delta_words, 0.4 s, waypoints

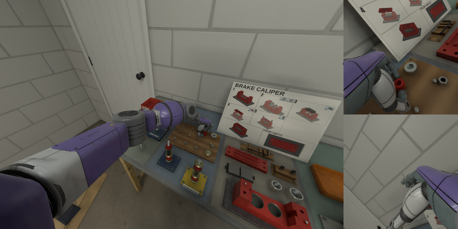R 345 55 216, -75 9 66, 63 -21 75, 96, tips 15 -12 123, 21 106 124, 4 106 125, -13 107 122. L 195 513 448, 14 97 -20, -85 2 -52, 18, tips 17 -24 106, 17 -70 108, 6 -44 74, -10 -40 66. Base. Camera 523, 0 63 78, 100 0 0

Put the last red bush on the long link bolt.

R right 0 L right 0 close 8t500495500i501507500m500500499r500500500 B500500500
